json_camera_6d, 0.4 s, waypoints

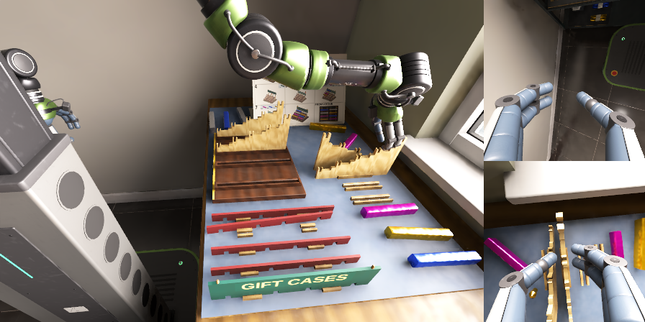R 431 -60 664, 34 74 58, 8 60 -80, 21, tips 0 -20 145, 12 19 147, -12 19 147. L -591 -101 763, 6 42 90, 10 90 -43, 36, tips 0 27 146, 12 -26 147, -12 -26 147. Base. Camera 523, 1 -77 -64
{"right": {"position": [0.431, -0.060, 0.664], "rotation": [0.937, -0.316, -0.148, 0.075, 0.598, -0.798], "gripper": 0.021, "thumb": [0.000, -0.020, 0.145], "index": [0.012, 0.019, 0.147], "middle": [-0.012, 0.019, 0.147]}, "left": {"position": [-0.591, -0.101, 0.763], "rotation": [0.992, -0.122, -0.014, 0.105, 0.898, -0.426], "gripper": 0.036, "thumb": [0.000, 0.027, 0.146], "index": [0.012, -0.026, 0.147], "middle": [-0.012, -0.026, 0.147]}, "base": [0.000, 0.000, 0.000]}

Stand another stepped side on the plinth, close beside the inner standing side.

{"right": {"position": [0.430, -0.024, 0.695], "rotation": [0.937, -0.316, -0.148, 0.076, 0.597, -0.798], "gripper": 0.021, "thumb": [0.000, -0.019, 0.145], "index": [0.012, 0.018, 0.147], "middle": [-0.012, 0.018, 0.147]}, "left": {"position": [-0.591, -0.101, 0.763], "rotation": [0.992, -0.123, -0.014, 0.105, 0.898, -0.427], "gripper": 0.036, "thumb": [0.000, 0.027, 0.146], "index": [0.012, -0.026, 0.147], "middle": [-0.012, -0.026, 0.147]}, "base": [0.000, 0.000, 0.000]}
